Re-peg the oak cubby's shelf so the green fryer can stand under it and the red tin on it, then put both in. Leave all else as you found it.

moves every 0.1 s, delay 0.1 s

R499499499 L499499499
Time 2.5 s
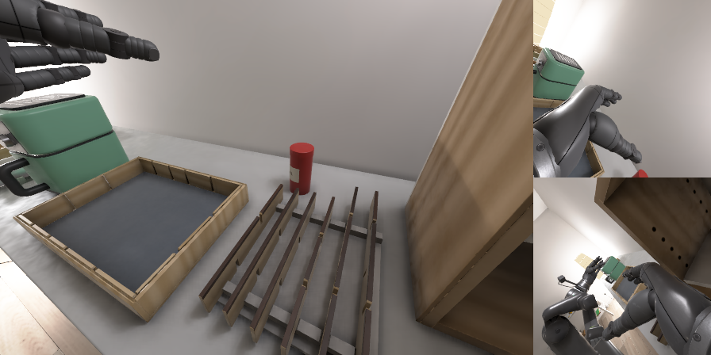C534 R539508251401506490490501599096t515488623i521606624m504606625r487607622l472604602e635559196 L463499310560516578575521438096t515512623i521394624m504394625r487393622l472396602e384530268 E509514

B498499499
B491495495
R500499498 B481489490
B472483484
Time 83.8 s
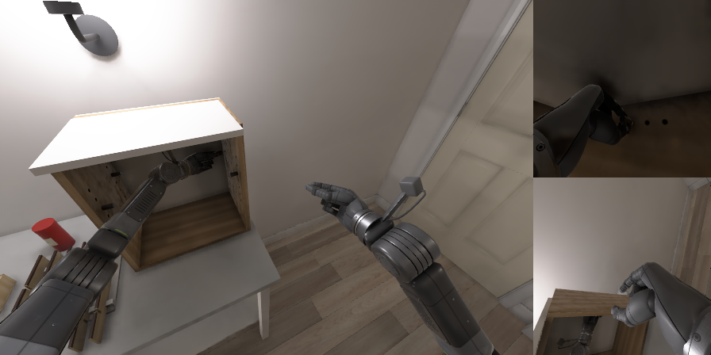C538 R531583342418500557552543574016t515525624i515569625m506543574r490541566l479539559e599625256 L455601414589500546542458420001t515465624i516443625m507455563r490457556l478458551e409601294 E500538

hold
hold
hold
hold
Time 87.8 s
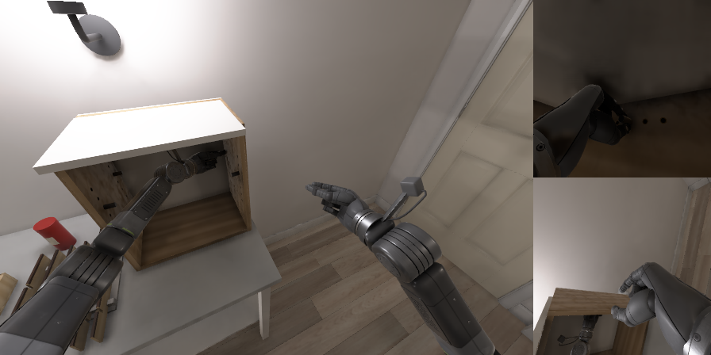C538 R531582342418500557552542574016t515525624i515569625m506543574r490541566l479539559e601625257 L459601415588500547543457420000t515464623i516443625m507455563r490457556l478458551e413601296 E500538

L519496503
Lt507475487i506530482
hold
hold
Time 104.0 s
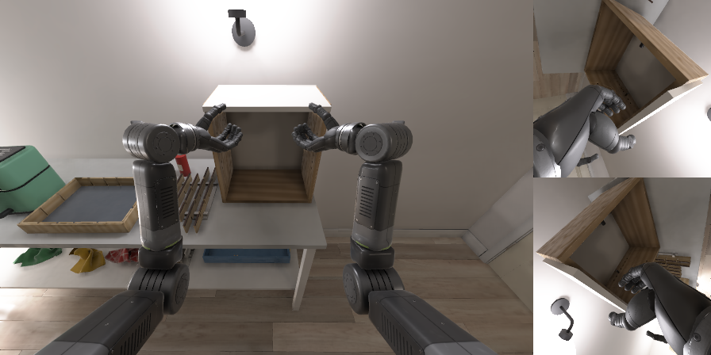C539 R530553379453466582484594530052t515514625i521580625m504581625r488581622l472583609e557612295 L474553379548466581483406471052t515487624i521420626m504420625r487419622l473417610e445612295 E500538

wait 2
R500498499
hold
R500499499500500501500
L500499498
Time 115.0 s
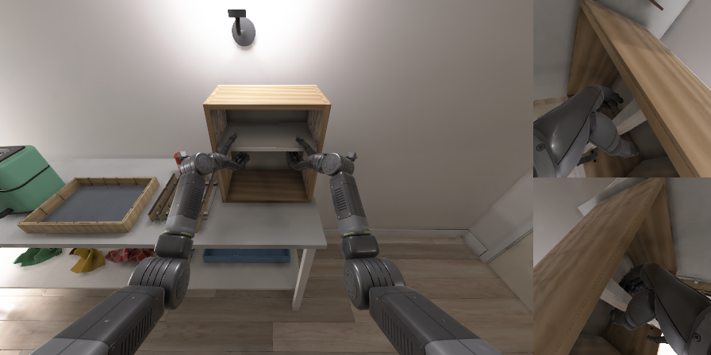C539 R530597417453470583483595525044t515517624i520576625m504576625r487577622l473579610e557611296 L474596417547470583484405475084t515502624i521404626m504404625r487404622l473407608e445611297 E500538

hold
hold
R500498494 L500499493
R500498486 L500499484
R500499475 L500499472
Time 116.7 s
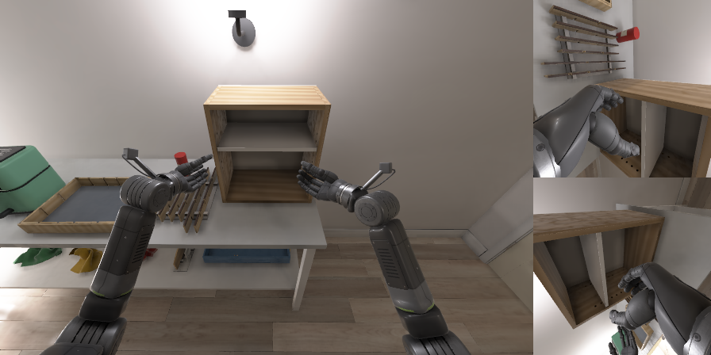C538 R530587368420474554519575564044t515517624i520576625m504576625r487577622l473579610e583628268 L450589378564498577554430453084t515502624i521404626m504404625r487404622l473404606e416624274 E500538

R501485458517490480500 L471489472509501528500e457488475
R501485458517490480500 L471488471509501528500e460487472
R502485458517490480500 L471489471509502529500e460484470
R502485460516490481500 L473488472508502528500e463481469
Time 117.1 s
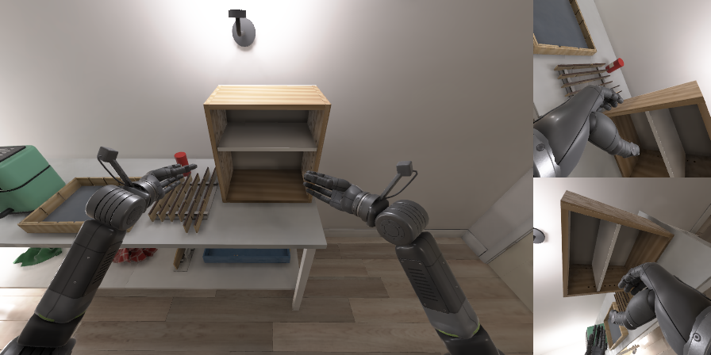C538 R530582351408488537527552581044t515517624i520576625m504576625r487577622l473579610e597625260 L439586367563514576575462445084t515502624i521404626m504404625r487404622l473404606e399619264 E500538

R501487465515491483500 L476490475507501525500e467481469
R500489471512492486500 L480491479507501521500
R500492479509494489500 L485494485505501516500
R500495487506496493500 L491496491503501511500
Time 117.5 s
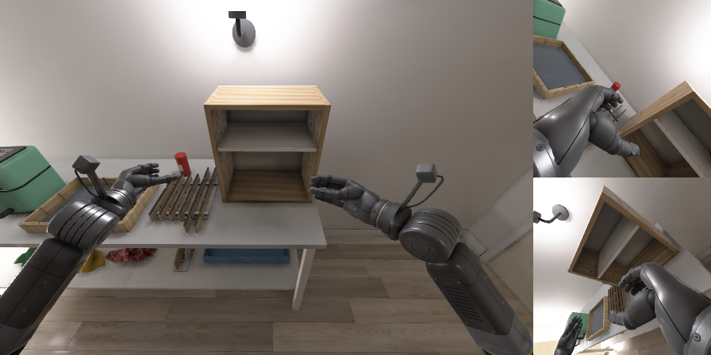C538 R530578337403504526526529592044t515517624i520576625m504576625r487577622l473579610e610618254 L430583358558527577581494441084t515502624i521404626m504404625r487404622l473404606e386612253 E500538

R501497494 L496498496
hold
hold
hold
hold
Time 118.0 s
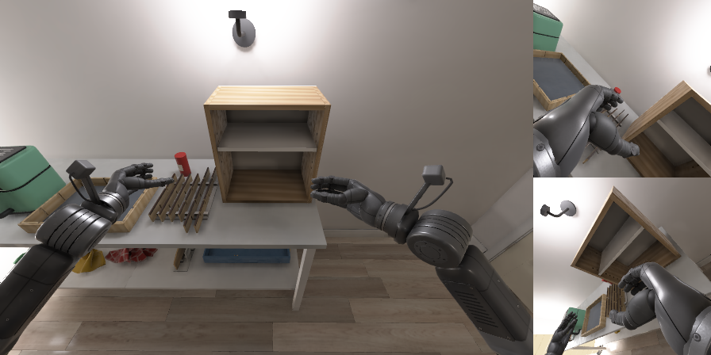C538 R530577335403507524525525594044t515517624i520576625m504576625r487577622l473579610e613615253 L428582356556529577581500441084t515502624i521404626m504404625r487404622l473404606e383610249 E500538

R500500501
R501501502 L500500502
R501501502
hold
L500500500
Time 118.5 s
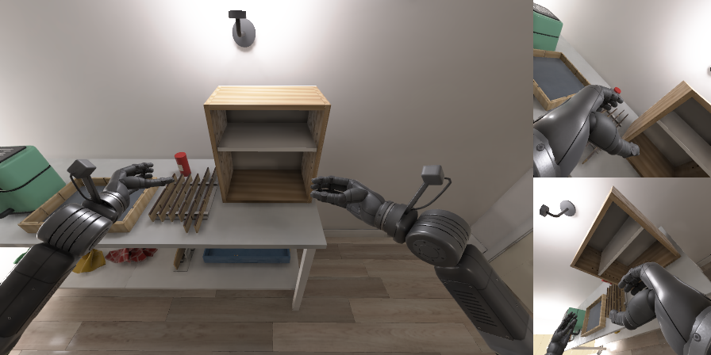C538 R531578335403507524525525594044t515517624i520576625m504576625r487577622l473579610e613615253 L428582356556529577581500441084t515502624i521404626m504404625r487404622l473404606e383610249 E500538

hold
hold
B500501500
B502506497
B506515491
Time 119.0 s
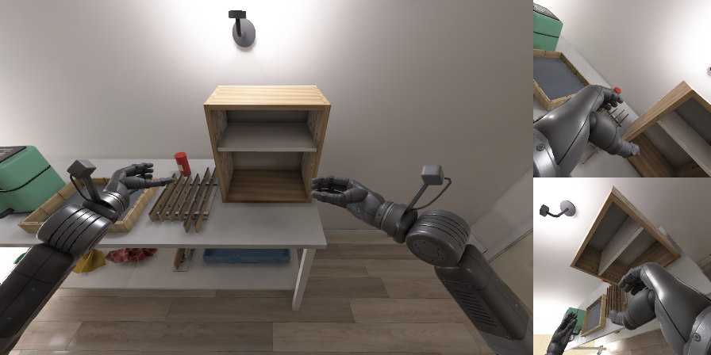C538 R530578335403507524525525594044t515517624i520576625m504576625r487577622l473579610e613615253 L428583356556529577581500441084t515502624i521404626m504404625r487404622l473404606e383610249 E500538

B510525485
R495500503 B514535480
B518544475
B521552470
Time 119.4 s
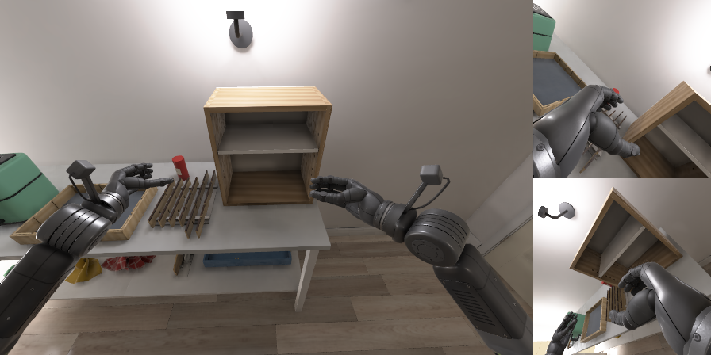C538 R530578336403507524525525594044t515517624i520576625m504576625r487577622l473579610e613616254 L427582357556529577581500441084t515502624i521404626m504404625r487404622l473404606e384610247 E500538

B523557467
B526561465
B527562464
B527564462
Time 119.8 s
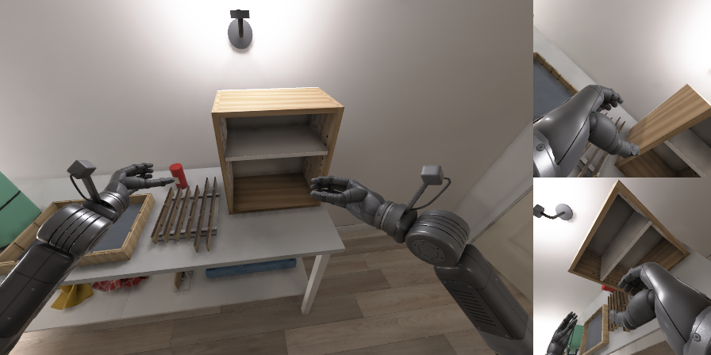C538 R531578335403507524525525594044t515517624i520576625m504576625r487577622l473579610e616616253 L428582357556529577581500441084t515502624i521404626m504404625r487404622l473404606e386610247 E500538

B526563463
B525560465
B523555468
B520550471
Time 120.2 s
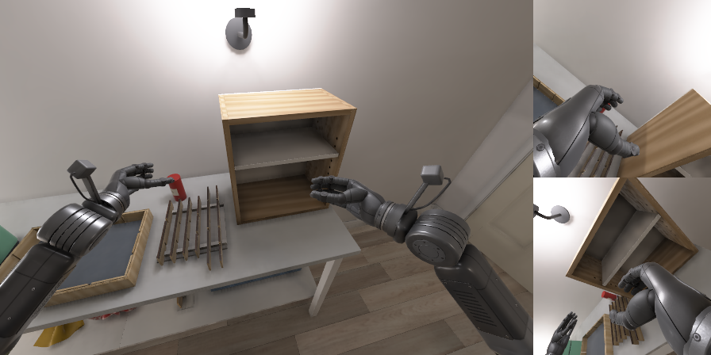C538 R531578335403507524525525594044t515517624i520576625m504576625r487577622l473579610e617615253 L428583356557529577581500441084t515502624i521404626m504404625r487404622l473404606e387610247 E500538

B517543475
B514534480
B510524486
B506515492
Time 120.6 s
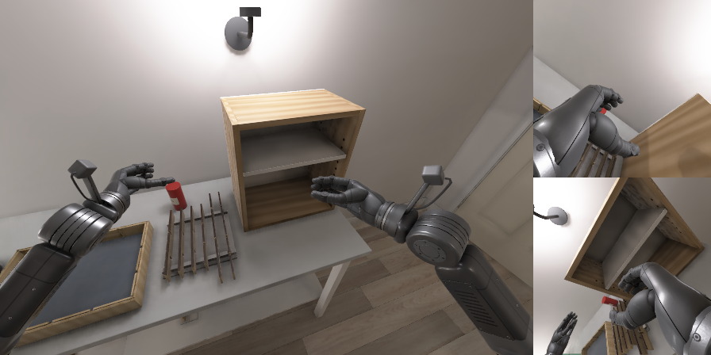C538 R531578335403507524525525594044t515517624i520576625m504576625r487577622l473579610e616615252 L428583356557529577581500441084t515502624i521404626m504404625r487404622l473404606e386610248 E500538

hold
hold
hold
hold
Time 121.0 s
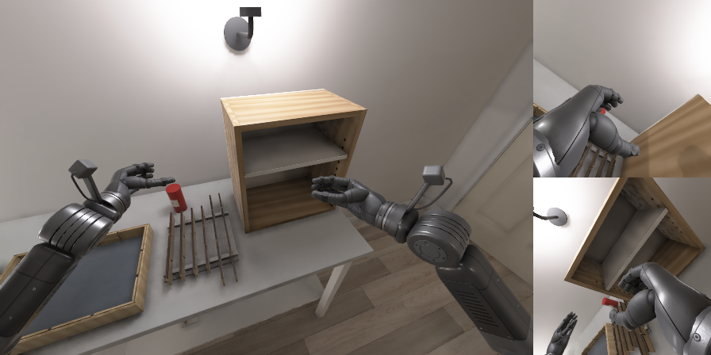C538 R531578335403507524525525594044t515517624i520576625m504576625r487577622l473579610e614615252 L428582356556529577581500441084t515502624i521404626m504404625r487404622l473404606e383610249 E500538

hold
hold
hold
hold
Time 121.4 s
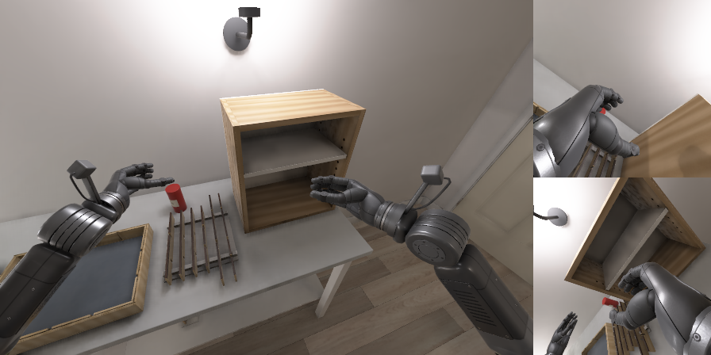C538 R531578335403507524525525594044t515517624i520576625m504576625r487577622l473579610e613615253 L428583356556529577581500441084t515502624i521404626m504404625r487404622l473404606e383610249 E500538

hold
L496505504
L490513508
L482522514
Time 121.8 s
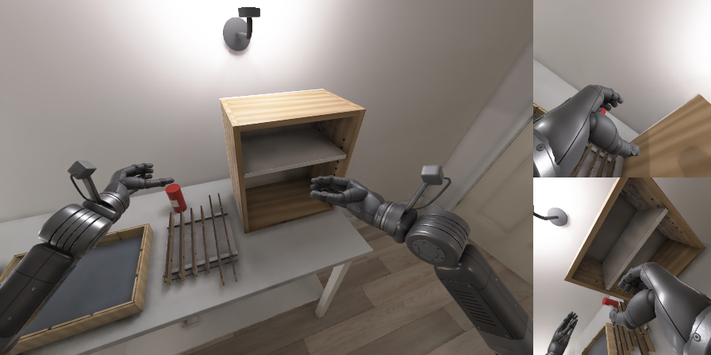C538 R530578335403507524525525594044t515517624i520576625m504576625r487577622l473579610e613615253 L426584357556529577581500441084t515502624i521404626m504404625r487404622l473404606e383610249 E500538

L478527517
L474531520
L473534522500499500500e501502496
L472535523
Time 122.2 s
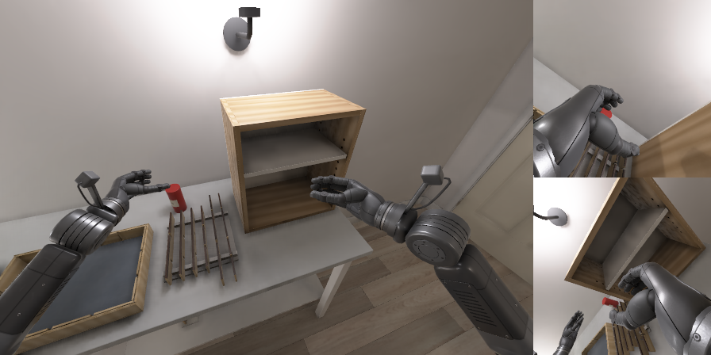C538 R531578335403507524525525594044t515517624i520576625m504576625r487577622l473579610e613615253 L417595364557529577581500441084t515502624i521404626m504404625r487404622l473404606e384612245 E500538

L472535523
L472535523
L472535522
L472536522500499500500
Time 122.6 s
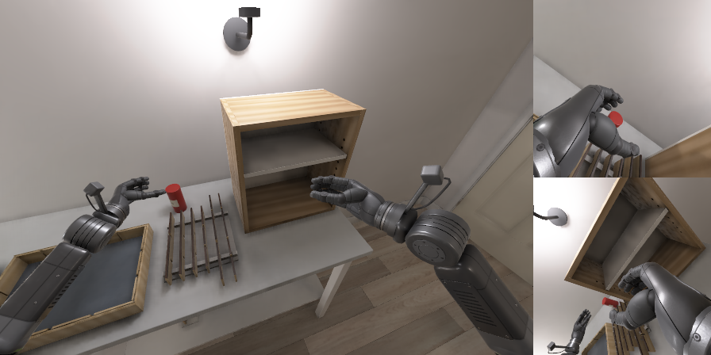C538 R531578335403507524525525594044t515517624i520576625m504576625r487577622l473579610e613615253 L406609374556529577581500441084t515502624i521404626m504404625r487404622l473404606e384612246 E500538

L472535522
L473536522
L474536521
L482537517
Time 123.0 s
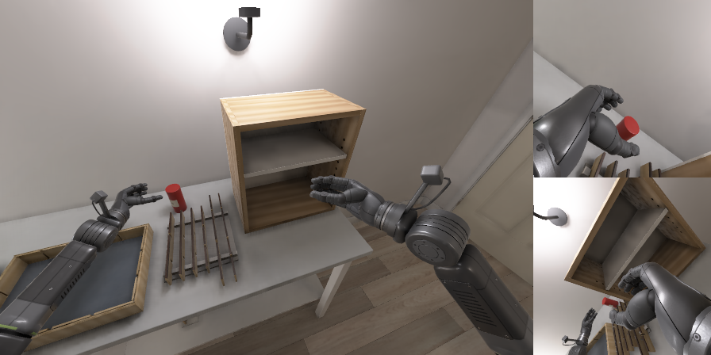C538 R531578335403507524525525594044t515517624i520576625m504576625r487577622l473579610e613615253 L395624383556529578581500442084t515502624i521404626m504404625r487404622l473404606e386612252 E500538

L489537512
L496532507
L499523503
L501511501
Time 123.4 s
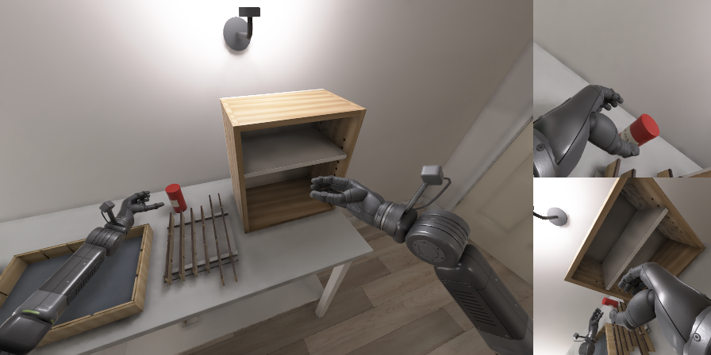C538 R531578335403507524525525594044t515517624i520576625m504576625r487577622l473579610e613615252 L391638387556529578581500442084t515502624i521404626m504404625r487404622l473404606e388612258 E500538

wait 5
L501499499
hold
hold
hold
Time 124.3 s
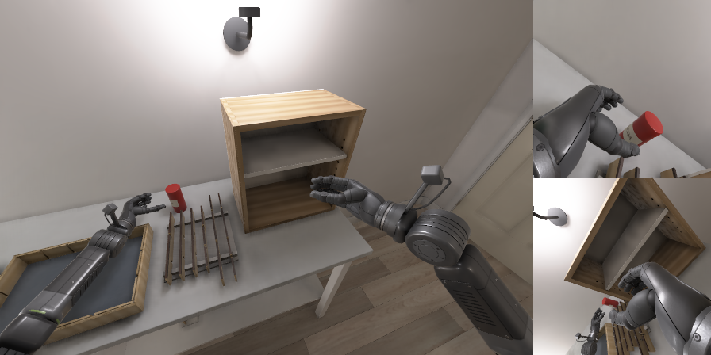C538 R531578335403507524525525594044t515517624i520576625m504576625r487577622l473579610e613615252 L391640387555529578581500442084t515502624i521404626m504404625r487404622l473404606e390614259 E500538

L505501506
L510503513
L516506520
L518507523
L519508525500499500500
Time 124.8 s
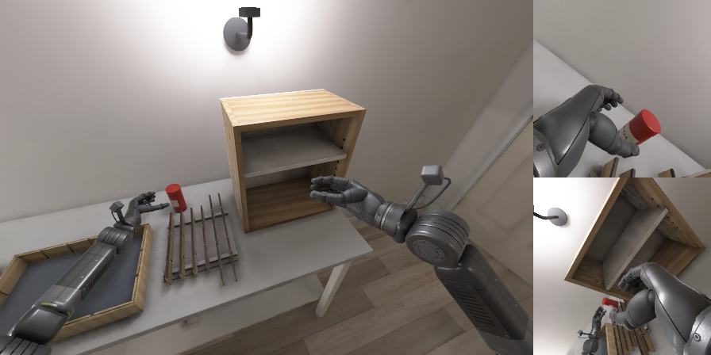C538 R531578335403507524525525594044t515517624i520576625m504576625r487577622l473579610e613615253 L394641392556529578581500442084t515502624i521404626m504404625r487404622l473404606e393615264 E500538

L519508525
L520508525
L518507523
L515506520
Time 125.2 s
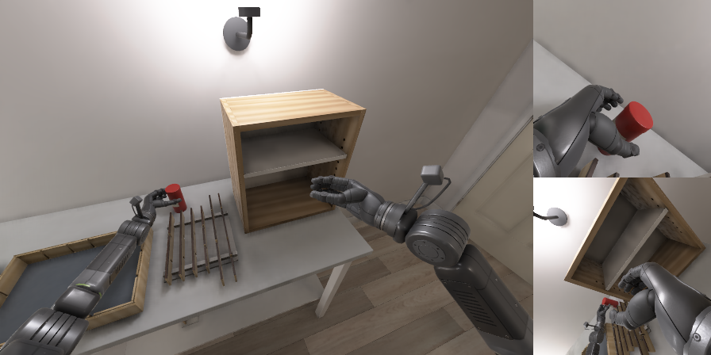C538 R531578335403507524525525594044t515517624i520576625m504576625r487577622l473579610e613615252 L402645401555529578582500443084t515502624i521404626m504404625r487404622l473404606e402616274 E500538

L512505515
L507502509
hold
hold
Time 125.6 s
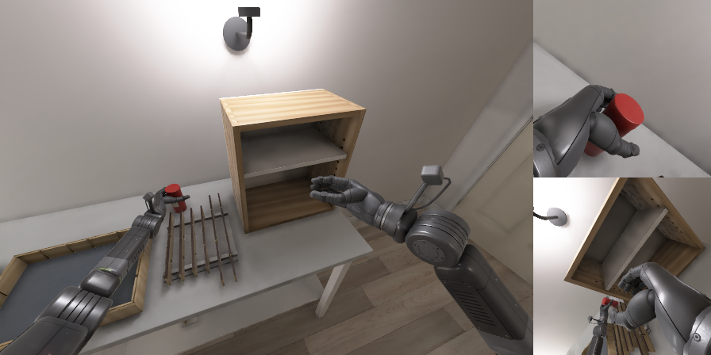C538 R531578335403507524525525594044t515517624i520576625m504576625r487577622l473579610e613615252 L406647408555529578582500443084t515502624i521404626m504404625r487404622l473404606e408614282 E500538

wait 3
Lt500498500i500502500m500503500r500503500l500502501
Lt500495500i500504500m500505500r500505500l500504502
Li500504500m500505500r500505500l500504502
Lt500496500i500504500m500505500r500505500l500504502
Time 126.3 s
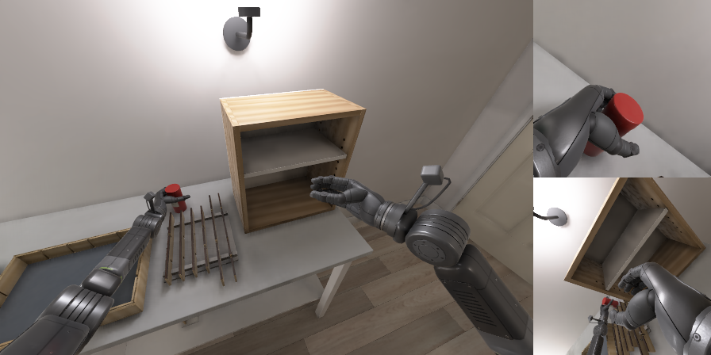C538 R531578335403507524525525594044t515517624i520576625m504576625r487577622l473579610e613615252 L407647408555529578582500443079t515500624i521406626m504406625r487406622l472406607e409614282 E500538

Lt500496500i500504500m500505500r500505500l500504501
Lt500496500i500504500m500505500r500505500l500505501
Lt500496500i500504500m500505500r500505500l500506500
Lt500496500i500504500m500505500r500505500l500505500
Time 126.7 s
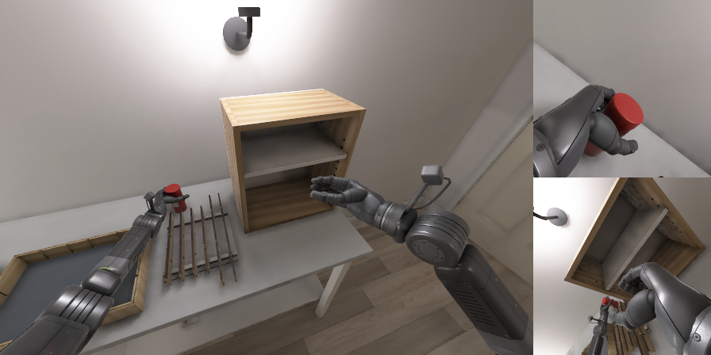C538 R531578335403507524525525594044t515517624i520576625m504576625r487577622l473579610e613615252 L406647408555529578582500443068t515495624i521411626m504412625r487413622l473412609e409614282 E500538

Lt500496500i500504500m500505500r500505500l500505500
Lt500496500i500504500m500505500r500505500l500505500
Lt500496500i500505500m500505500r500505500l500505500
Lt500496500i500505500m500505500r500505500l500505500
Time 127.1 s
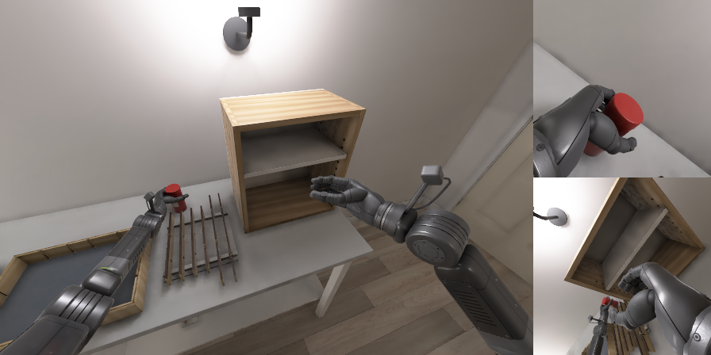C538 R531578335403507524525525594044t515517624i520576625m504576625r487577622l473579610e613615252 L406647408555529578582500443058t515490624i521416626m504419625r487419622l473419609e409614282 E500538

Lt500496500i500505500m500505500r500505500l500505500
Lt500496500i500505500m500505500r500505500l500505500
Lt500501500i500505500m500505500r500505500l500499500
Lt500501500i500505500m500505500r500505500l500499500
